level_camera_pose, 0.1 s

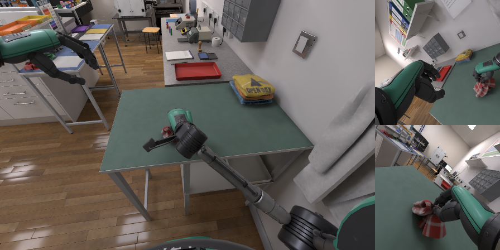R -48 422 390, -11 90 42, -23 -43 87, 0, tips 17 45 122, 21 59 126, 3 58 125, -13 52 122, -28 54 109. L -252 183 354, 35 85 39, -58 53 -62, 33, tips 14 -23 124, 21 -71 125, 4 -71 125, -13 -72 122, -27 -74 109. Base. Head -8 45. Camera 1423, 0 73 69, 100 0 0
R488606348489590542477457587000t500500500i500500500m500500500r500500500l500500500 L437546339535585539442553438033t500500500i500500500m500500500r500500500l500500500 B500500500 E500500

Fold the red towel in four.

R489607343489590543476456587000t502519491i499484494m501491496 L437543339535585539442553438033
